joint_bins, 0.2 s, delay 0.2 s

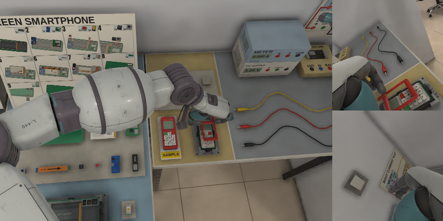R joints 32 110 37 137 -116 84 -8, 634 -364 422, 91 25 -34, 16 -95 -27, 119, tips 21 -14 152, 30 130 154, 6 130 155. L joints 136 32 -102 114 109 -45 -24, 592 -102 42, 1 0 -100, 14 99 0, 23, tips 25 -28 133, 25 -88 135, 9 -54 88. Torso joints 280. Camera 296 160 861, 40 -15 -90, -23 -97 6

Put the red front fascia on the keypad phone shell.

127 127 127 129 126 128 130 255 128 128 128 128 128 128 128 128 128 125 128 128 128 127 128 128 19 128 128 128 128 128 128 128 128 128 132
